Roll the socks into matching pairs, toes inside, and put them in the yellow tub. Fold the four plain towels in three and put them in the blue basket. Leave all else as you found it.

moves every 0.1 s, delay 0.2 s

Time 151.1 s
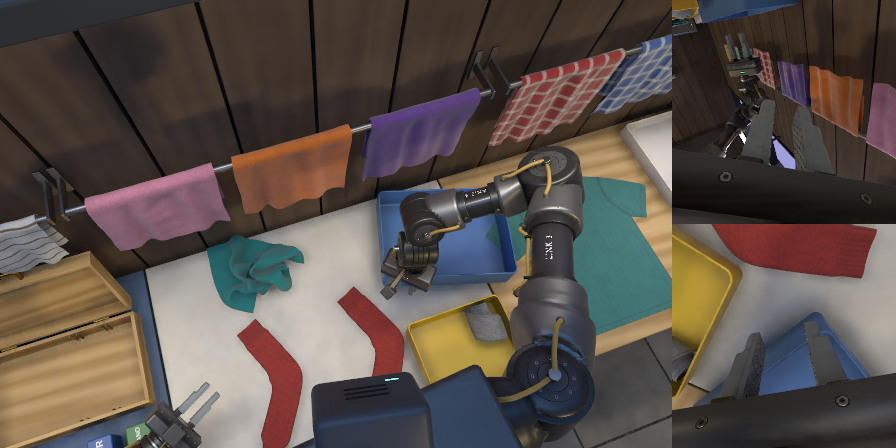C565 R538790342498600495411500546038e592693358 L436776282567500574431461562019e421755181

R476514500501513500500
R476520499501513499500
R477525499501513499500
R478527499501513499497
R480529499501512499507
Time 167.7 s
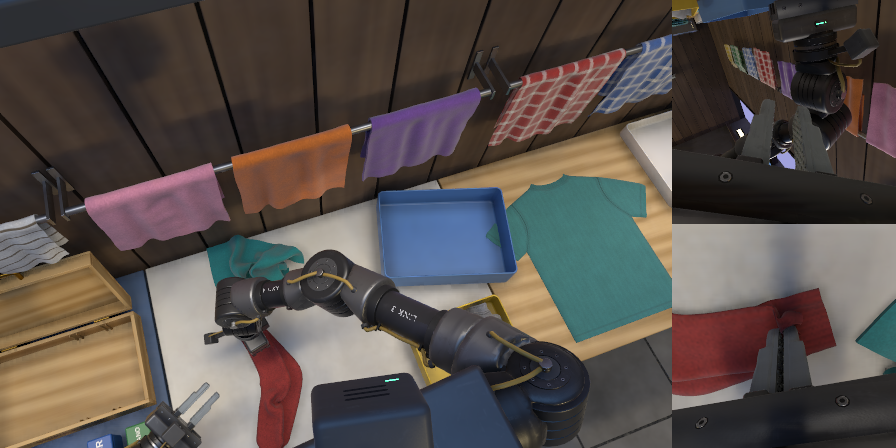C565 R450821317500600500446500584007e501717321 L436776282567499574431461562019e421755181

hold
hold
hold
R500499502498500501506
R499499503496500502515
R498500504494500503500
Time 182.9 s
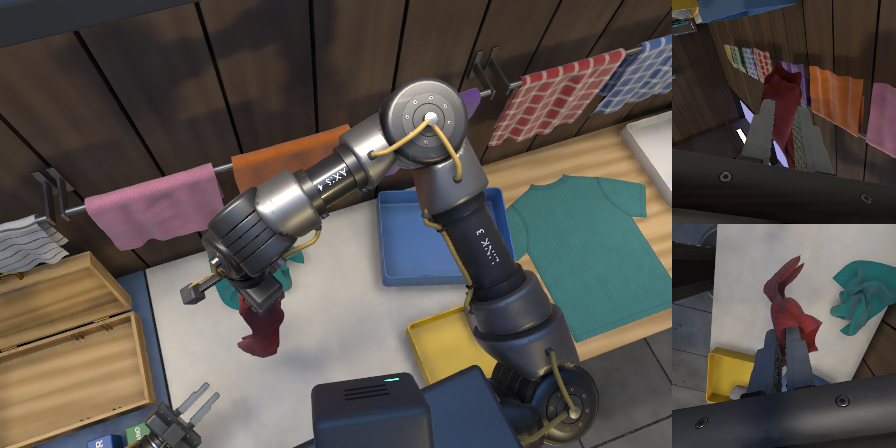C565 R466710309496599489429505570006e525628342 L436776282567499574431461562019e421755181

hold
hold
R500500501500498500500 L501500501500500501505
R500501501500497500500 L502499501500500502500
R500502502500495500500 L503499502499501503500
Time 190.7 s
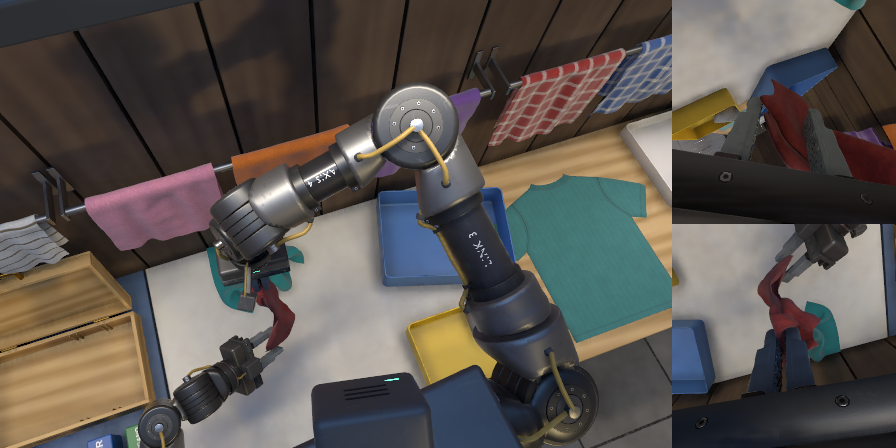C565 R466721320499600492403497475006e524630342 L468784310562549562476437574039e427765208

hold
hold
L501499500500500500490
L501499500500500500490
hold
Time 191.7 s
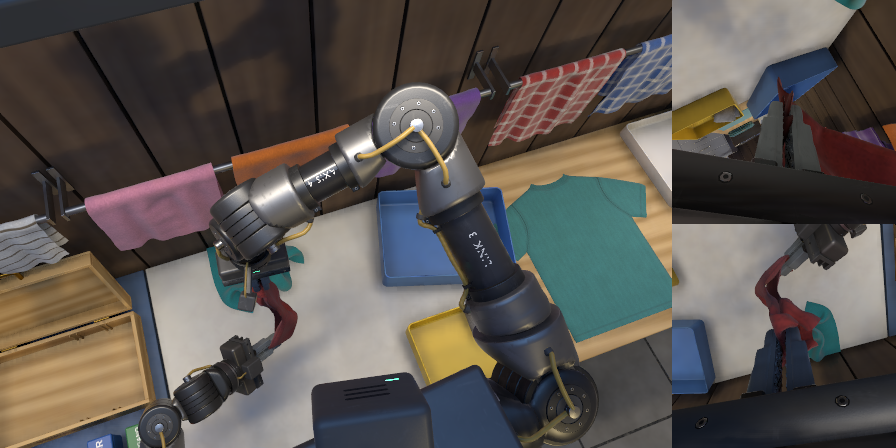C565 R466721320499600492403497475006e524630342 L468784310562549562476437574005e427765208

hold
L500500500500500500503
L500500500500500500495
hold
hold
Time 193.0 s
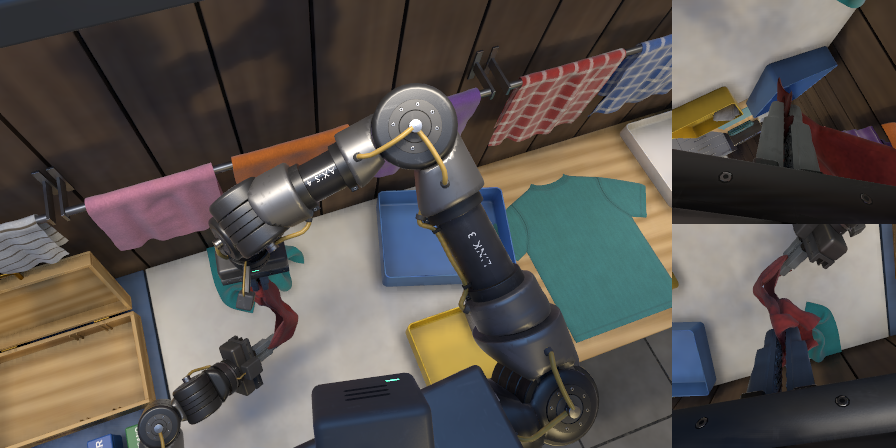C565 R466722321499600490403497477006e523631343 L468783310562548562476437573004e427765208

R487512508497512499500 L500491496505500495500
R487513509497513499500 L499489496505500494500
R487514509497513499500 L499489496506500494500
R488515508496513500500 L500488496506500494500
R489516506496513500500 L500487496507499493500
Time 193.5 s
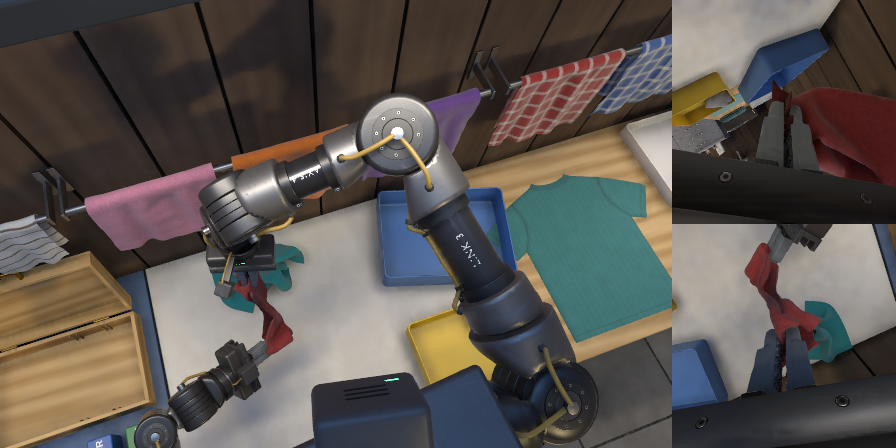C565 R460727325499599486400498496006e519638344 L468779308566538565471433569004e428764203

R492516505496513500500 L500486495507500493500
R495517503497513499500 L499486494507500493500
R497517501497512500500 L498485495507500492500
R498519499497512501500 L499485495508500492500
R500521499496512502500 L499485494508500492500
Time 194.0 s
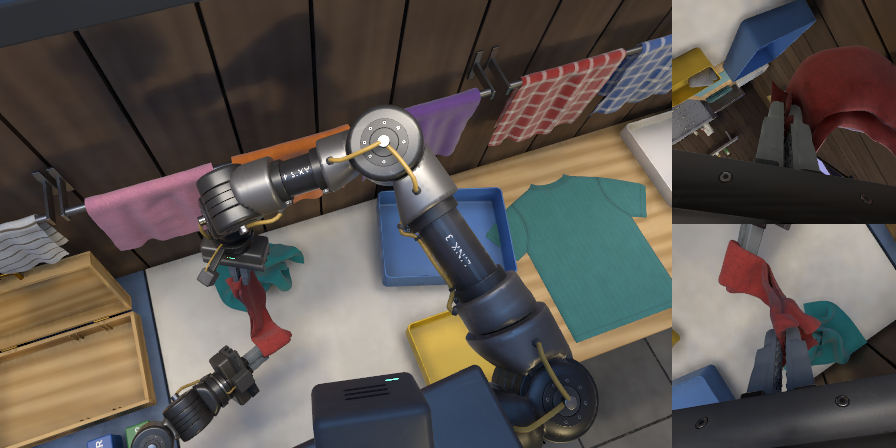C565 R455735328496598480402500519006e517647346 L467772306569523569463430561004e429763199

R501522499495513502500e510521511 L499486494508500492500
R500524499495513503500 L499486494507500492500
R500525499495513503500 L499486495507500493500
R500527498494512503500 L498486495507500493500
R500528498493512504500 L498486495507500493500e509501496
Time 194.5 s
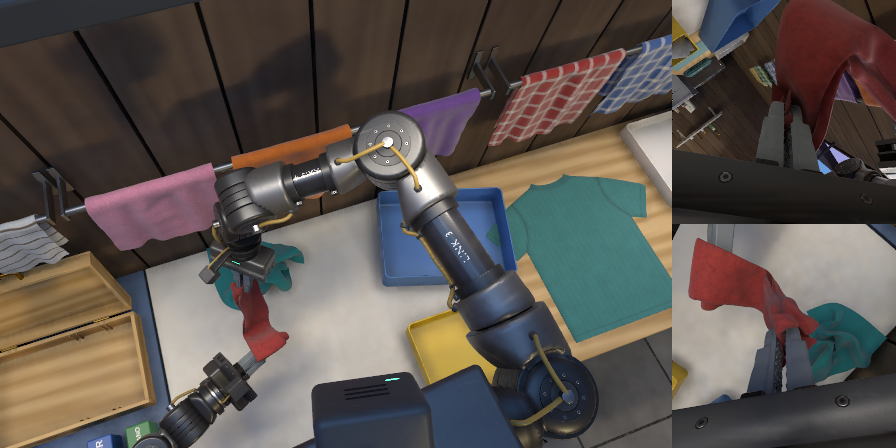C565 R454746327488596474408499539006e521658351 L466765303571505570453428552004e431763194

R501528498493511504500 L499487495507499493500e509501496
R501528498493511504500 L499488495506500494500e507501496
R501528498494510504500 L499489495506500494500e504500497
R501528498494509505500 L499489495506500494500
R501527498494507505500 L499491496505500495500
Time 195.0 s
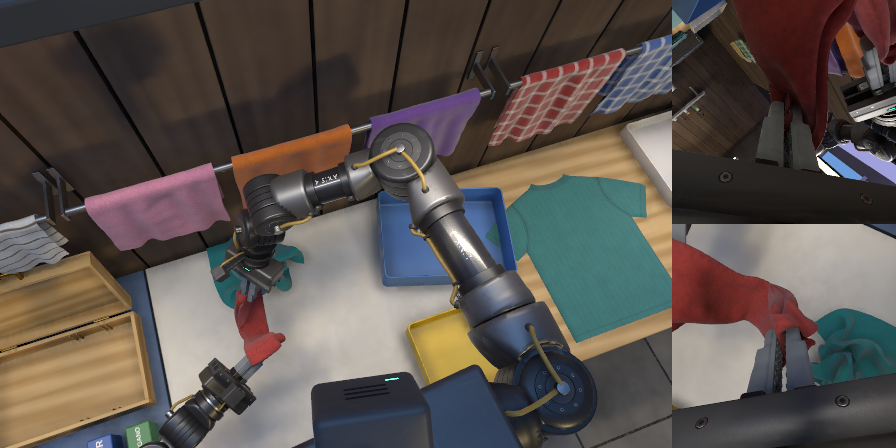C565 R454760326477591467418500557006e528674356 L466759300570489570445429543004e434763192

R502526498495505504500 L499492497504500496500
R503526497495504504500 L500494497503500497500
R503527495496503504500 L500495498503500497500
R505528493496503504500
R506528491496502505500
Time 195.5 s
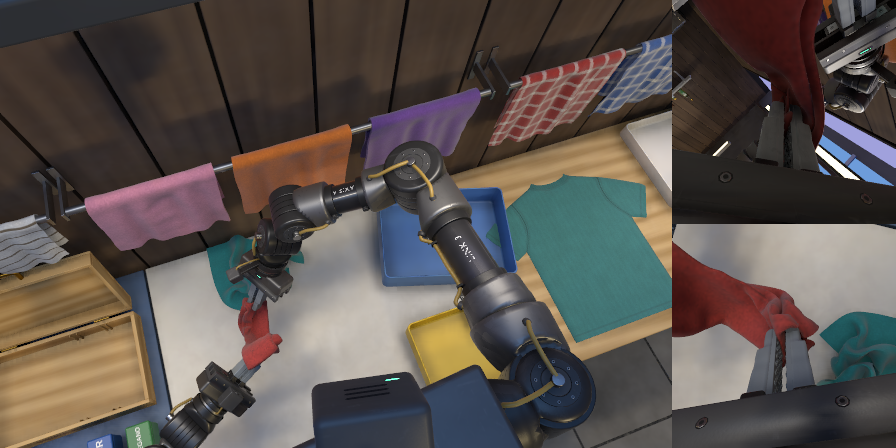C565 R455774325466586461425500566006e536689357 L465754298569478569440430538004e436763191

R507529489495502505500e514526497
R508529488495502504500
R509527488496502504500
R509526487497502504500
R508524488497502504500
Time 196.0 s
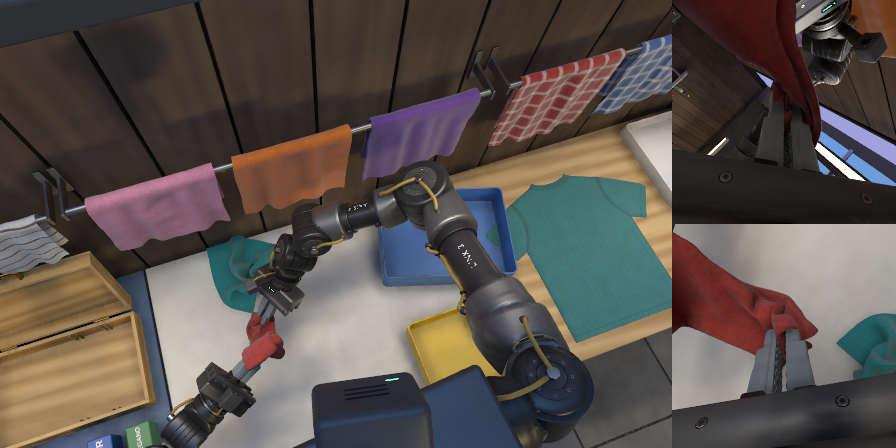C565 R458788321459580456427500569006e542702356 L465754298569476568439430537004e436763192

R507521489497501503500
R506517491497501502500
R504512494498501502500
R503507497
hold
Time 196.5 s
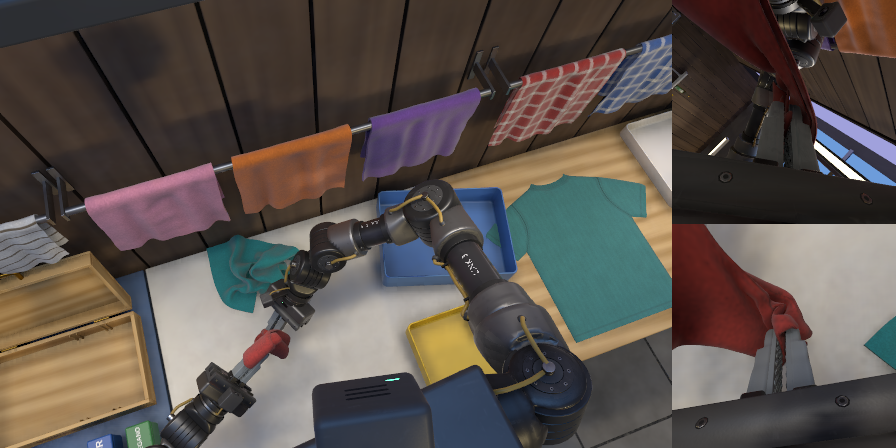C565 R462799315453575453429500570006e547714352 L465754298569476568439430537004e436763192

L500499499
hold
hold
hold
hold
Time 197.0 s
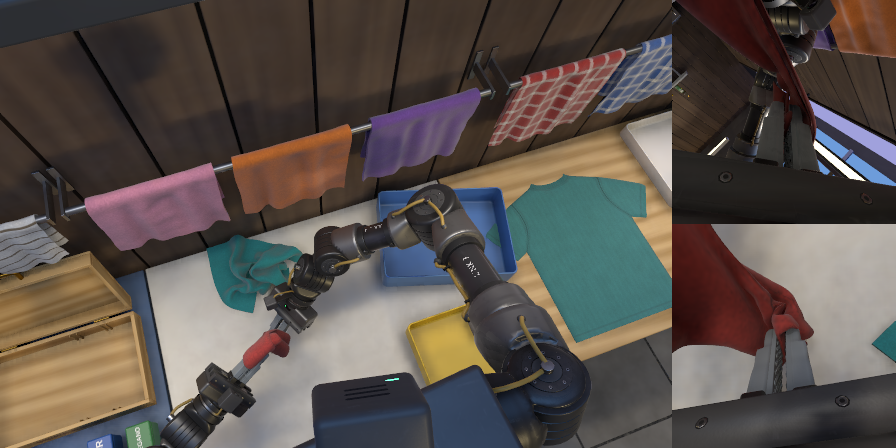C565 R463801314452574453430500571006e549715352 L465754298569476568439430537004e436763191

R500500500500500500509
hold
hold
hold
R500500500500500500519
hold
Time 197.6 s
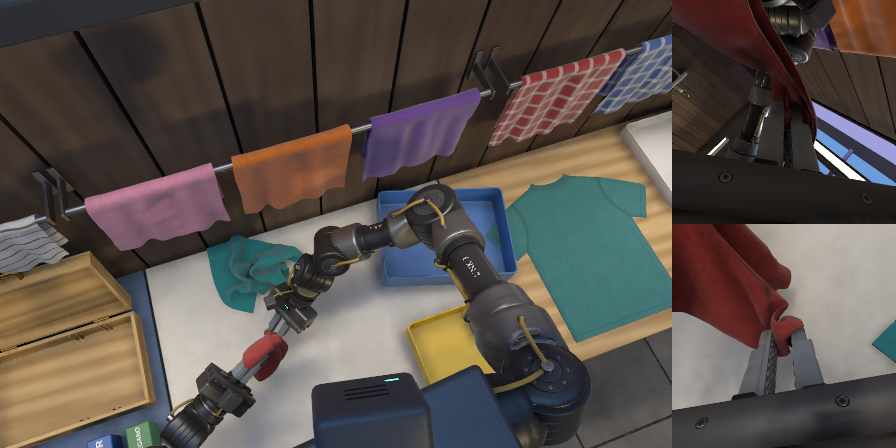C565 R463801314452574453430500571015e549715352 L465754298569476568439430537004e436763191

hold
hold
R501499501500500500511
R503496504
R507491507500500500509
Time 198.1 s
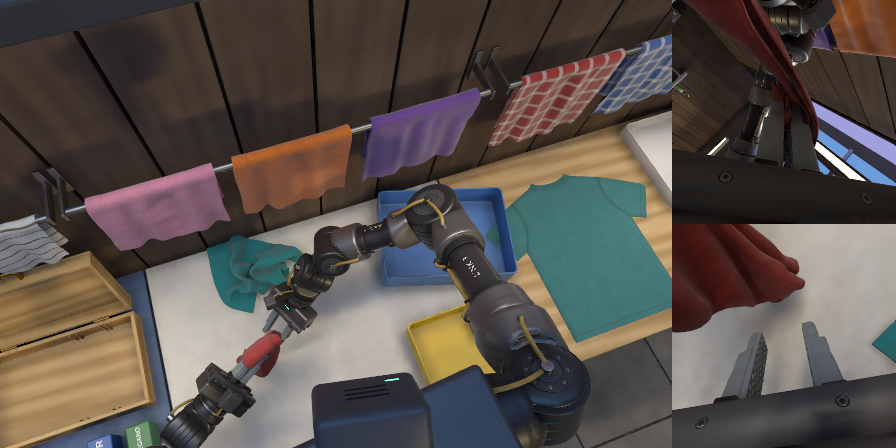C565 R463801314452574453430500571041e549715352 L465754298569476568439430537004e436763191

R512486511
R515482513500500500506
R516479513
R515478510500500500503
R512477507e513480509
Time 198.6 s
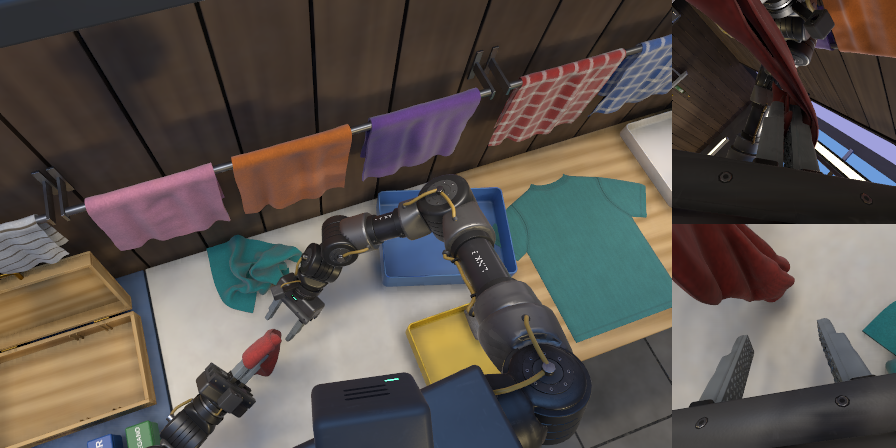C565 R468794320452574453430500571060e556710356 L465754298569476568439430537004e436763191

R511475504500500499500e511478509
R511473502501499498500e510478508
R511471501502499498505
R511469501502500498500 L500500500
R510468500502500497500
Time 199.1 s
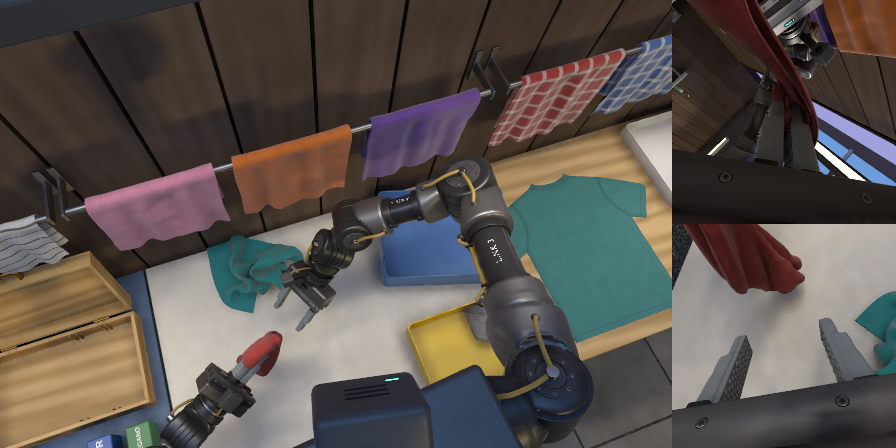C565 R474783322454575454429500571068e561702359 L465754298569476568439430537004e436763191

R509468499502500497500
R508468497503500497500
R506469496503500497500
R505469495502499497503e499473504
R503469494502499497500e495471504
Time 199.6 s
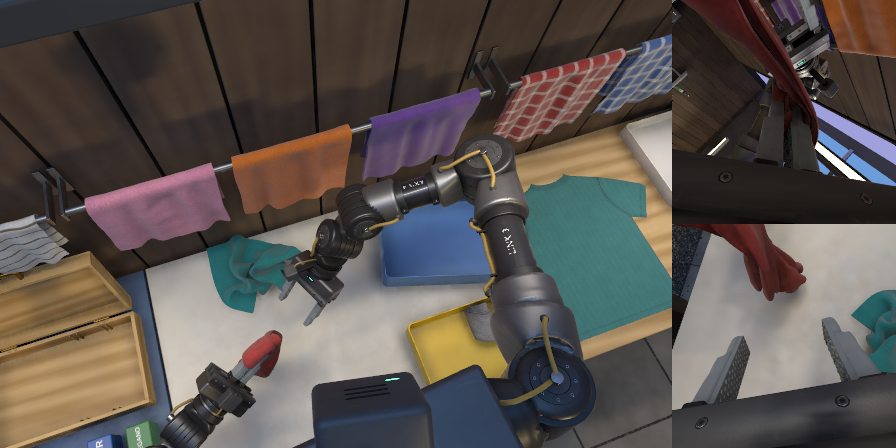C565 R478767321457579458430500571068e566690362 L465754298569476568439430537004e436762191

R502468491503500497500
R501468488503500497500
R500468487503500497500
R499471486503499497500
R499474487502499497500
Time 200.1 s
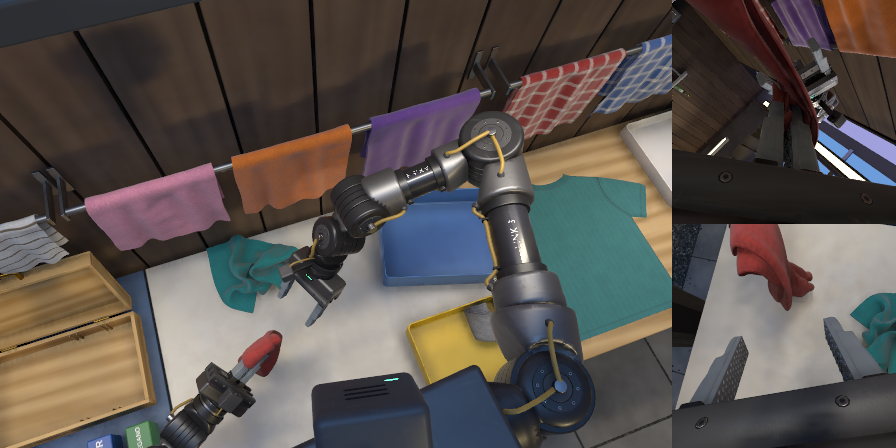C565 R480751317461583461430500571071e564676364 L465754298569476568439430537004e436764191

R499479490502500497504
R499485493
R500493496
R500498498500500500497
hold
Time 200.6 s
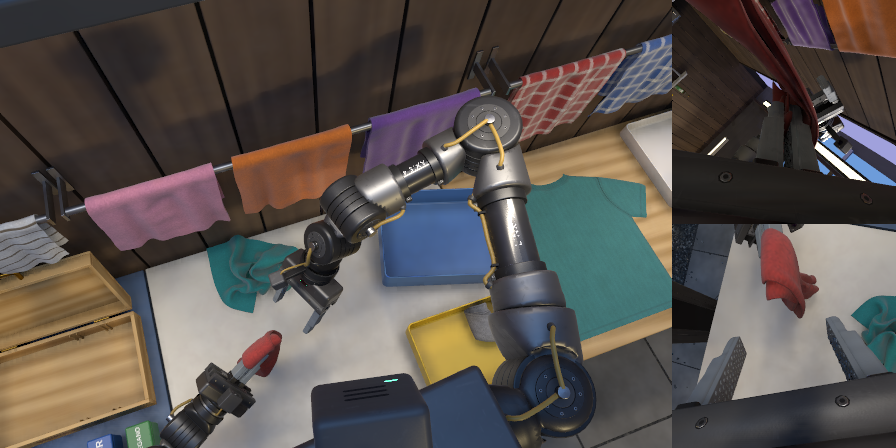C565 R479740312464586465430500571075e558666363 L465754298569476568438430537004e436764191

R500500500
hold
hold
L500500500506497507500
L500500500513495514500
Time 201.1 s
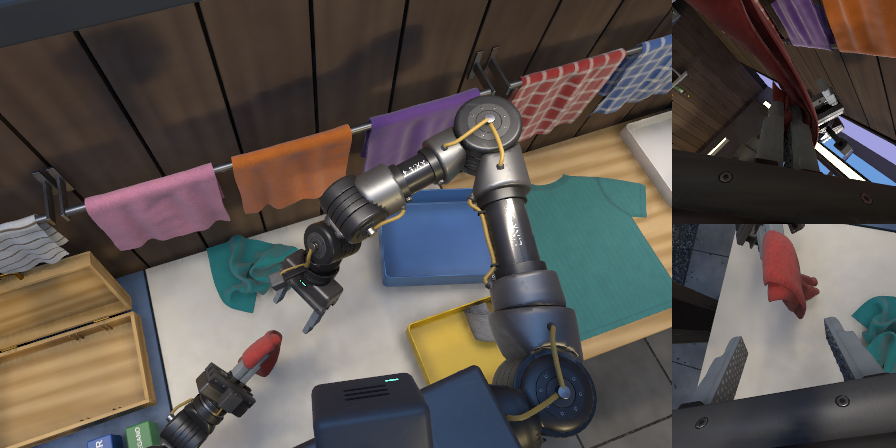C565 R479740312464586465430500571072e558666363 L465754298569476568439430537004e436764191

L500500500519493519500
L500499500522492521500
L500500500525491525500
L500500500527491527500
L500500500529490529500
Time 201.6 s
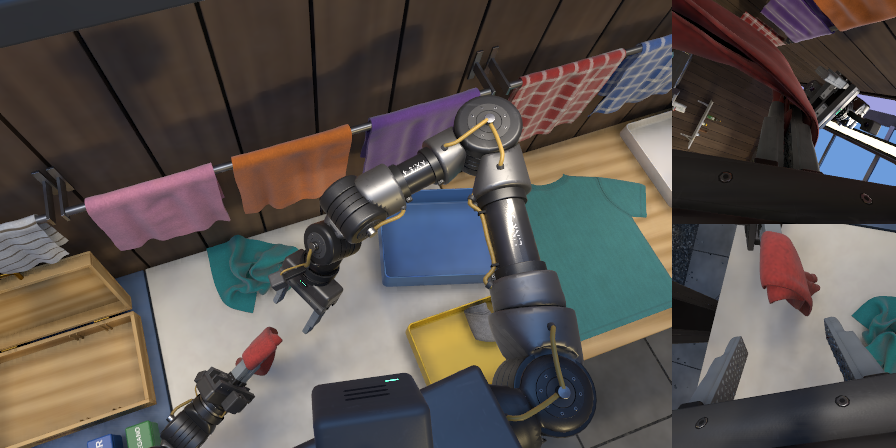C565 R479740312464586464430500571072e558666363 L465754298568476569459409509004e435763190

L500500500531489531500
L500500500532489532500
L500500499533489534500e494495499
L500499500534488534500
L500500500534488534500
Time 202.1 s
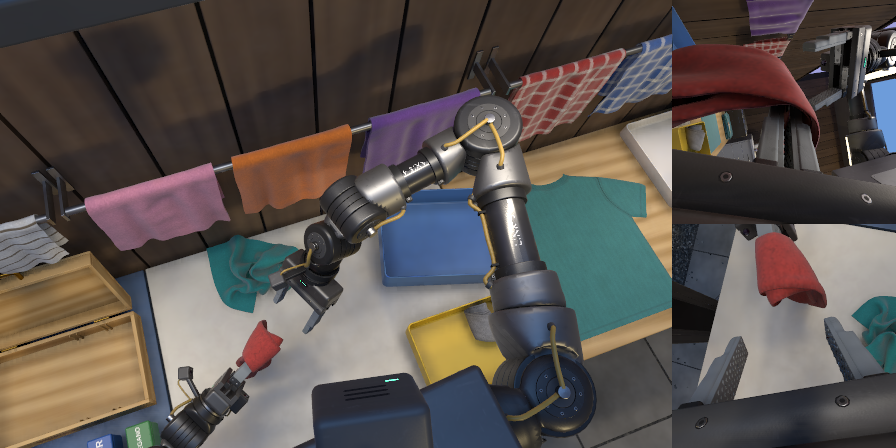C565 R479740312464586464430500571072e558666363 L465754298569476568511410457004e431762189

L500500500534488535500
L500500500534488534500
L500500500533488533500
L500500500532488532500
L500500499530489531500
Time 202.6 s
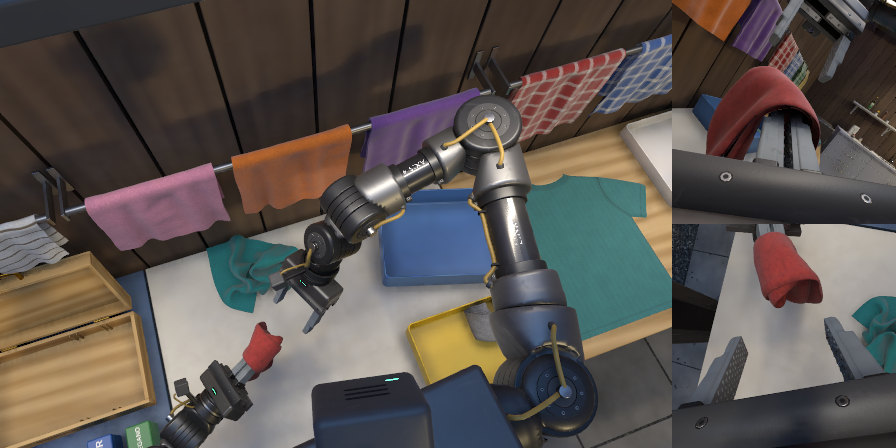C565 R479740312464586464430500571072e558665363 L465754298569476568561469427003e427760189

L501500499528490529500
L500500500527491527500
L500500500524492524500
L500500500522492521500
L500499500518493518500
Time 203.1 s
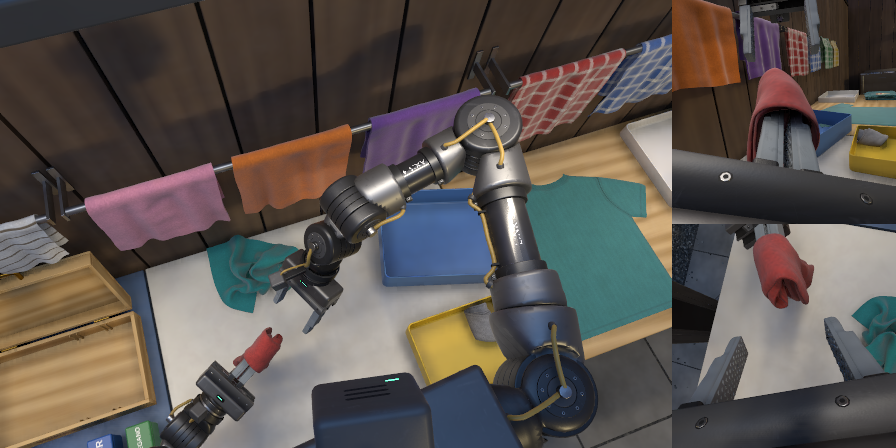C565 R479740312464586464430500571072e558665363 L465754298569476569571543444004e423759188

L500500500511496511500
hold
hold
hold
hold
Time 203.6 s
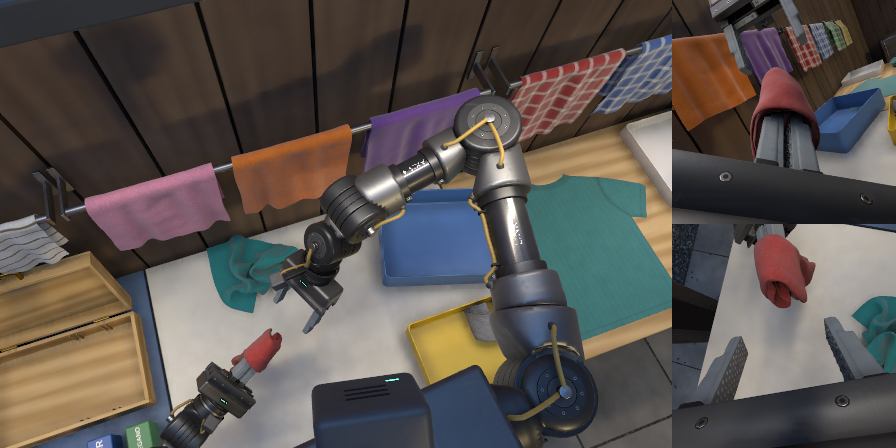C565 R479740312464586465430500571072e558665363 L465754298568476569565563458004e422758187

hold
hold
hold
hold
hold
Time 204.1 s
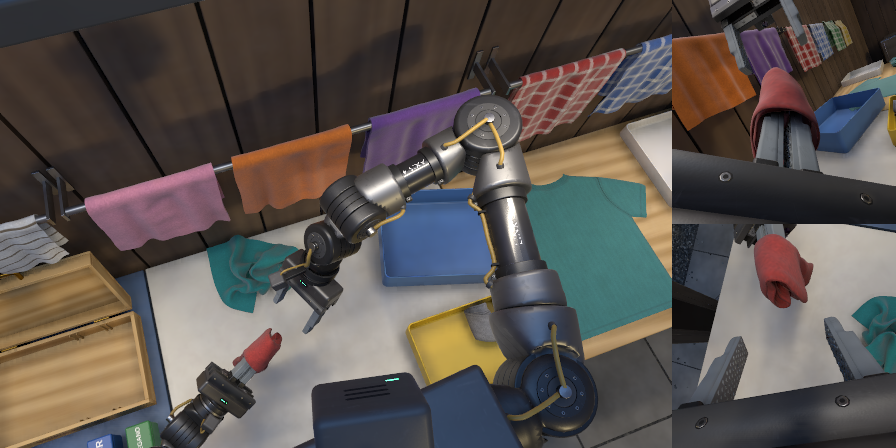C565 R479740312464586464430500571072e558665363 L465754298569476569565563458004e422758187

hold
hold
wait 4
L500499500501499504500
L500499500502499508500
L500500500504498512500
